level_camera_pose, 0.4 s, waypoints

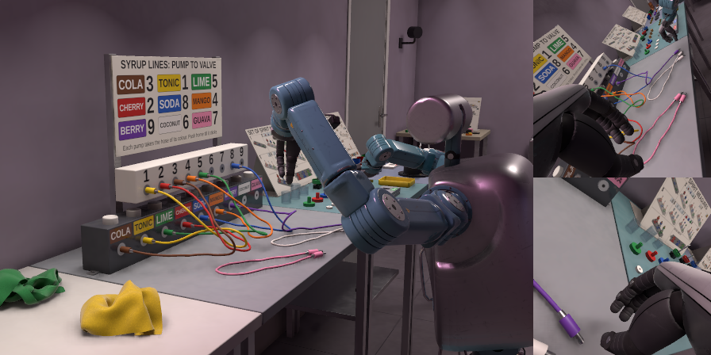R 302 444 1977, 5 100 5, -43 -2 90, 25, tips 15 27 125, 24 66 125, 6 66 126. L 46 232 1316, 0 98 19, 16 19 -97, 25, tips 15 -27 124, 24 -67 126, 6 -67 125. Base. Camera 520, 0 18 98, 100 0 0
R575611744505600505457498590025t500500500i500500500m500500500 L512558579500598519516519403025t500500500i500500500m500500500 B500500500

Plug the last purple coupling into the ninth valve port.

R569614739506600503478498598025i500501500
